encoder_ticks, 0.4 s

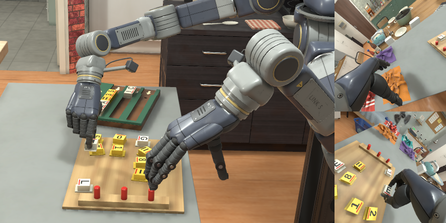R joints 3 72 -75 49 91 -58 -42, 579 94 77, 1 1 -100, 20 98 2, 12, tips 15 27 124, 16 65 125, 7 44 69, -9 40 61, -21 39 55. L joints 81 68 -39 81 66 -97 -19, 428 550 248, 0 0 -100, -100 0 0, 96, tips 15 12 123, 21 -106 124, 4 -106 125, -13 -107 122, -28 -104 102. Torso joints 597. Base. Camera 596 1319 716, -15 -90 -41, -99 14 5
2088,2869,1190,2610,3085,1384,1572,12,15,27,124,16,65,125,7,44,69,-9,40,61,-21,39,55,2974,2822,1603,2974,2799,950,1829,96,15,12,123,21,-106,124,4,-106,125,-13,-107,122,-28,-104,102,597,0,0,2048

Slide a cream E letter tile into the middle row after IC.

2345,2867,1091,2941,2929,1430,1930,0,16,40,120,17,53,121,7,44,64,-10,41,57,-21,40,52,2974,2821,1603,2974,2798,951,1828,96,15,12,123,21,-106,124,4,-106,125,-13,-107,122,-28,-104,102,598,0,0,2048
